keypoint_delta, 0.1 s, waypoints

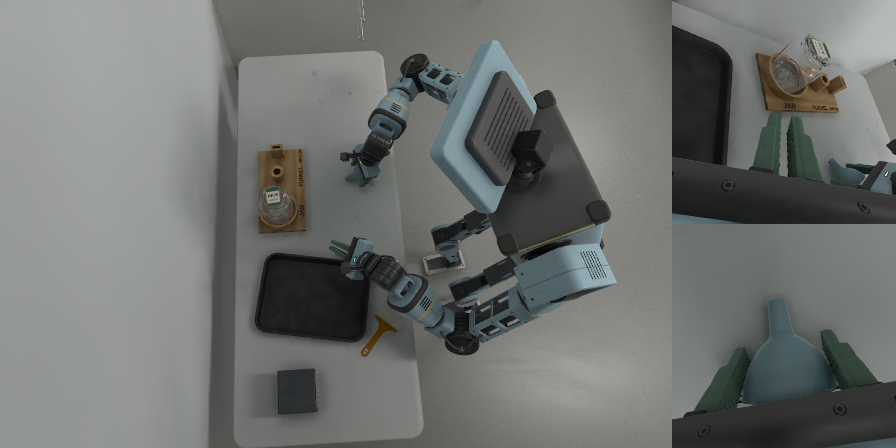R 63 1530 753, -24 97 2, -34 -10 93, 71. L -17 1376 441, -68 50 54, 32 -46 83, 8. Base. Camera 1562, -1 94 35, 100 1 0

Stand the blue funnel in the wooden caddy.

R497483499496498509503500491 L501500499501498505498502497 B500500500
